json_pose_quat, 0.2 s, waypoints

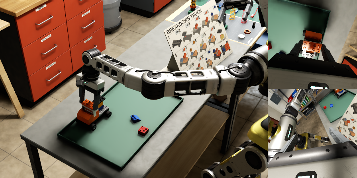R 324 -68 1171, -39 79 -48, 90 20 -40, 110. L 465 591 947, -4 19 -98, 96 27 1, 63. Base. Camera -611 1185 1989, 62 -48 -62, -61 -79 -1
{"right": {"position": [0.324, -0.068, 1.171], "rotation": [0.485, -0.612, -0.603, -0.162], "gripper": 0.110}, "left": {"position": [0.465, 0.591, 0.947], "rotation": [0.075, -0.603, -0.792, -0.063], "gripper": 0.063}, "base": [0.000, 0.000, 0.000]}

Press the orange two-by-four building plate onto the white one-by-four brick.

{"right": {"position": [0.324, -0.066, 1.171], "rotation": [0.485, -0.613, -0.603, -0.161]}, "left": {"position": [0.461, 0.593, 0.931], "rotation": [0.079, -0.605, -0.790, -0.062], "gripper": 0.050}}
